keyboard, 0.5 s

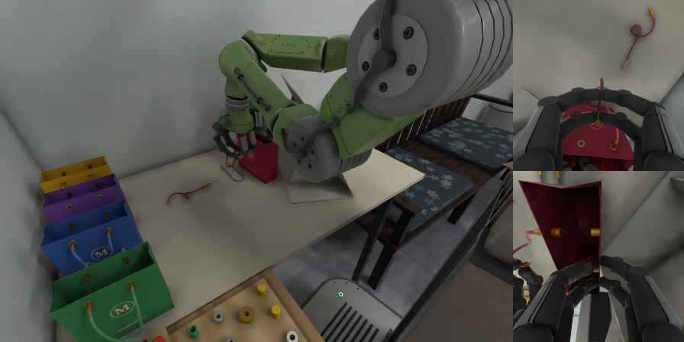R 33 368 685, 20 95 -23, 75 1 66, 0, tips 18 -5 146, 18 8 146, -18 7 146, -18 -6 146. L -71 381 603, -12 99 6, -84 -13 52, 0, tips 18 9 130, 18 -4 131, -18 -9 131, -18 9 130. Base. Camera 509, -1 59 81, 100 2 0

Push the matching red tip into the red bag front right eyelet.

L> d21 f2 w10 i1 e14 j1 thumb 1 -3 -2 index 0 4 -4 middle 0 3 -3 ring 0 -3 -4
